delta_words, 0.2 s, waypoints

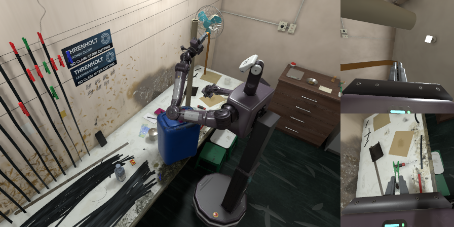R 376 1376 1702, 7 81 59, 79 32 -53, 11. L 236 620 1395, 61 -49 63, -35 -87 -34, 2. Base. Camera 1706, 1 69 72, 100 -1 0

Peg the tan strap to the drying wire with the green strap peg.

R left 9 up 45 near 7 tipaway 6 cw 1 tipleft 12 close 3 L left 6 up 2 near 6 ccw 1 tipright 1 close 2 B500500500
